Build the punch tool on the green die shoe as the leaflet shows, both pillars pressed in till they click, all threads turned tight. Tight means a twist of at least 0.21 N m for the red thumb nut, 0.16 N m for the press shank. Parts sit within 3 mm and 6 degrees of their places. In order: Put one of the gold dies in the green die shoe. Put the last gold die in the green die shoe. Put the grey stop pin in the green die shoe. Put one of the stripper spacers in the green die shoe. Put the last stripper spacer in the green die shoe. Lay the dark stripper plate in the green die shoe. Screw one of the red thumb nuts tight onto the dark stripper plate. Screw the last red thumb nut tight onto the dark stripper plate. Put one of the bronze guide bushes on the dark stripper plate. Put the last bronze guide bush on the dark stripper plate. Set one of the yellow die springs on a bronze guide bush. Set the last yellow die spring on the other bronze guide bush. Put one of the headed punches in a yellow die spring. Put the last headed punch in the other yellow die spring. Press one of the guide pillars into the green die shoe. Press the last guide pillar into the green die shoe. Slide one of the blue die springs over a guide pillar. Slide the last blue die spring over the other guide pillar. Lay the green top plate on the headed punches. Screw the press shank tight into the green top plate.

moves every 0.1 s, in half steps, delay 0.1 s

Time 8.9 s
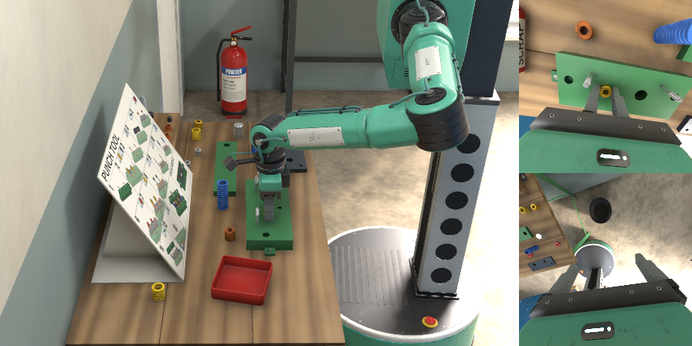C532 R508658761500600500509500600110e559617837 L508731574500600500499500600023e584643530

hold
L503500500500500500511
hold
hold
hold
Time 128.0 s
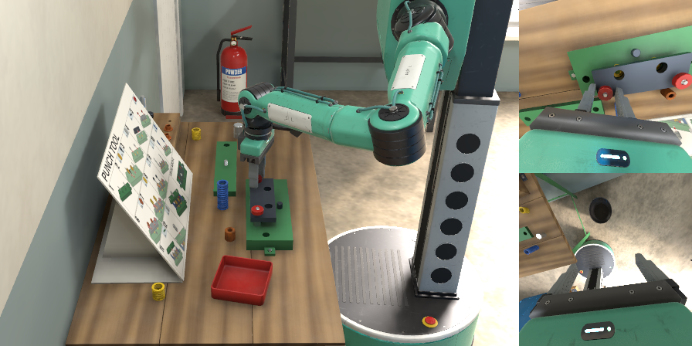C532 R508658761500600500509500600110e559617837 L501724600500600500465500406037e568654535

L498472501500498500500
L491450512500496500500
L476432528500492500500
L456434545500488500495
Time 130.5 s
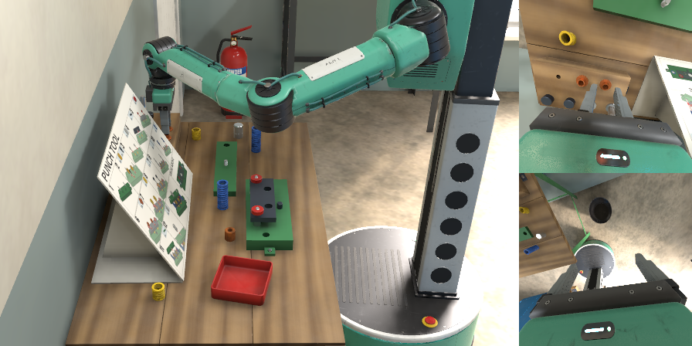C532 R508658762500600500509500600110e559617837 L441719655501600500501500400032e510668591

L502522499
L502526499
L502520499
L503512500
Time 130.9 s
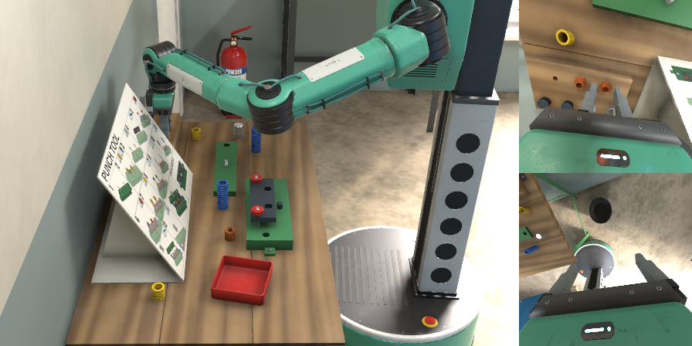C532 R508658762500600500509500600110e559617837 L441723655500600500501500400032e510669592

hold
hold
L502496499500500500468
hold
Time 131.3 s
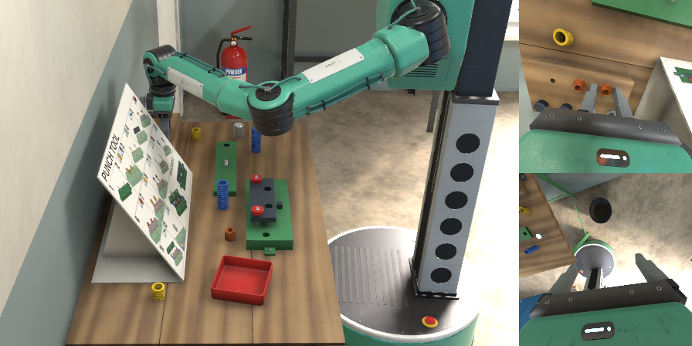C532 R508658762500600500509500600110e559617837 L441725655501600500501500400032e510670592

hold
hold
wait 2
L502480499
L506464498501496502500
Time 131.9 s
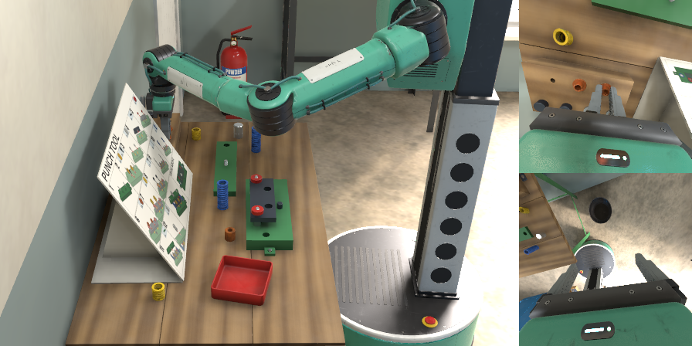C532 R508658762500600500509500600110e559617837 L441724655501600500501500400015e510670592

L528458494501474502500
L553464488500448500500
L575476470499428498500
L586488449499418498500
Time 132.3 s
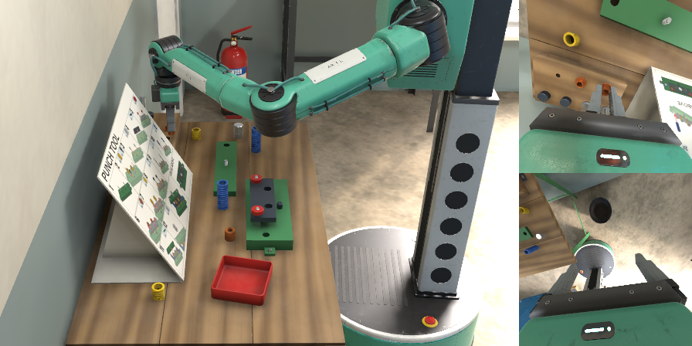C532 R508658762500600499509500600110e559617837 L444718655499600501514501401015e512669587

L586494431499414498500e555510420
L582494422502412499500
L577494418502412499500
L573496416500412497500
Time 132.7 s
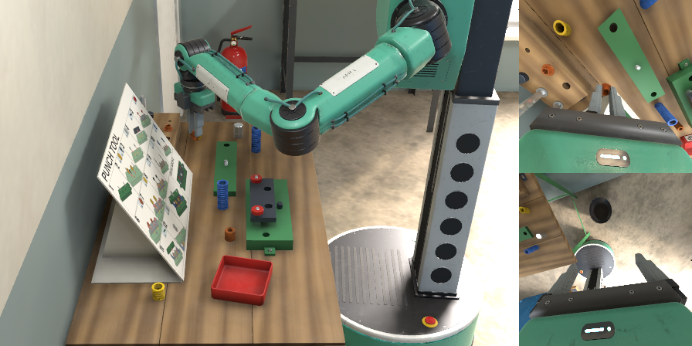C532 R508658762500600499509500600110e559617837 L463715641499600500573501432015e524671570

L569496412499412498500
L568496410499412498500
L565494410499412498500
L563494411499412498500
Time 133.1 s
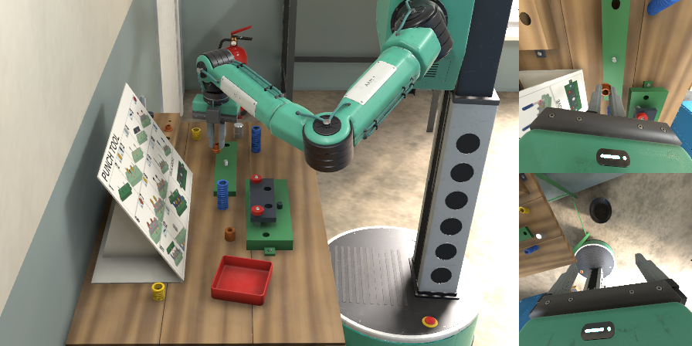C532 R508658762500600499509500600110e559617837 L476715626499600500598501482015e540670553

L561494410500412500500
L559494409500414500500
L559492409502414499500
L558492410500412500500
